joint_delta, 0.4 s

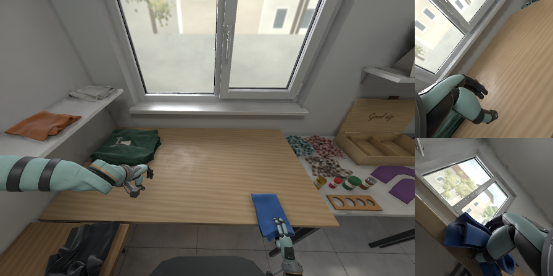R joints -32 13 -10 87 -2 57 -18, 281 -287 872, 91 -2 -42, 42 -2 91, 42, tips 13 12 105, 17 67 105, 3 67 105. L joints 81 82 -105 137 47 -58 102, 376 236 1052, 0 0 -100, -98 21 0, 36, tips 13 -15 105, 18 -64 105, 3 -64 105. Torso joints 392. Base. Head 0 40. Camera 83 1 1532, 76 0 -65, 0 -100 0

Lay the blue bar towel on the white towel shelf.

R500500500500500500500485t500507500i500491500m500491500 Lt500500500 B500500500
